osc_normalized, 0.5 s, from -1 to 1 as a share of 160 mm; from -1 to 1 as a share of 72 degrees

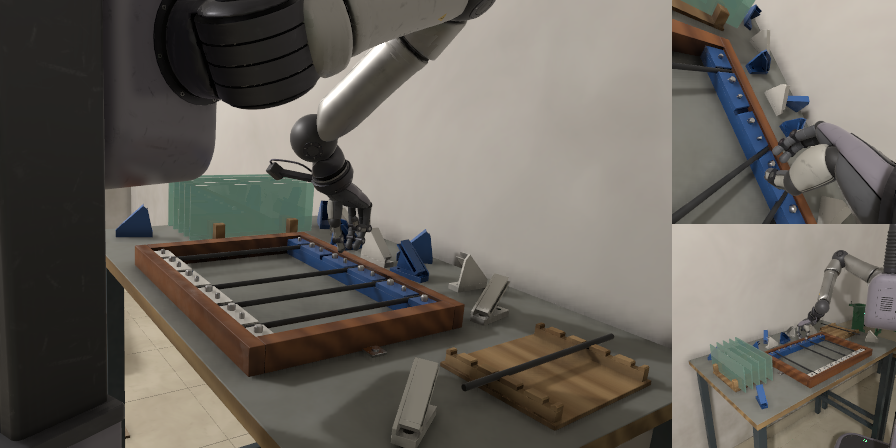R 433 -52 875, 0 -8 -100, 99 -10 1, 17, tips 12 25 104, 20 55 106, 5 55 105, -8 34 55. Base. Camera -356 -530 1113, 82 52 -22, 55 -83 7

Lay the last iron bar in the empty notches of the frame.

[-0.016, -0.711, 0.019, 0.019, -0.005, -0.447, 0.56, 0.000, 0.000, 0.000, 0.000, 0.000, 0.000, 0.000, 0.000, 0.000, 0.000, 0.000, 0.000, 0.000, 0.000, 0.000]
